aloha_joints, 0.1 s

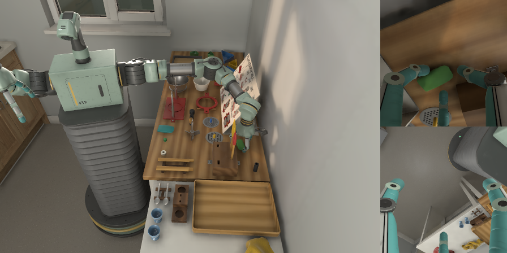R joints 137 44 -88 110 -98 140 111, 322 -206 416, 0 0 -100, 0 100 0, 142, tips 0 -82 147, 71 41 147, -71 41 147. L joints 105 89 -120 75 -113 91 -46, 334 678 29, 0 0 -100, 100 -8 0, 56, tips 0 36 147, 31 -18 147, -31 -18 146. Torso joints 371. Base. Camera 1138 229 959, -72 16 -67, 23 97 0
[1.841, 1.549, -2.087, 1.308, -1.970, 1.591, -0.805, 0.40, 0.000, 0.036, 0.147, 0.031, -0.018, 0.147, -0.031, -0.018, 0.146, 2.393, 0.772, -1.529, 1.927, -1.706, 2.436, 1.943, 1.00, 0.000, -0.082, 0.147, 0.071, 0.041, 0.147, -0.071, 0.041, 0.147, 0.371, 0.000, 0.000, 0.000]

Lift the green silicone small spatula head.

[1.803, 1.537, -2.104, 1.296, -1.920, 1.522, -0.784, 0.40, 0.000, 0.036, 0.147, 0.031, -0.018, 0.147, -0.032, -0.019, 0.147, 2.393, 0.772, -1.529, 1.927, -1.706, 2.437, 1.942, 1.00, 0.000, -0.082, 0.147, 0.071, 0.041, 0.147, -0.071, 0.041, 0.147, 0.371, 0.000, 0.000, 0.000]
